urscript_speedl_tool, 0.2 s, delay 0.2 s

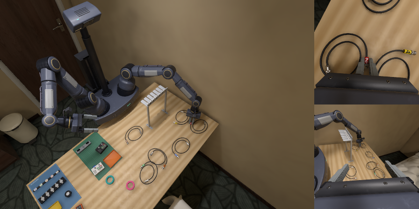R -362 850 496, 88 43 19, 34 -29 -89, 110. L 281 1255 739, -9 96 -28, -95 0 31, 12. Base. Camera 1271, -1 80 60, 100 1 0

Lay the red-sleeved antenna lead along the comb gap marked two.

speedl(in_tool([0.000, 0.000, 0.000, 0.00, 0.00, 0.00]), a=5) # right
rq_move(0) # right
speedl(in_tool([0.054, -0.001, -0.190, 0.19, -0.10, 0.22]), a=5) # left
rq_move(255) # left
set_base([0.000, 0.000, 0.00])
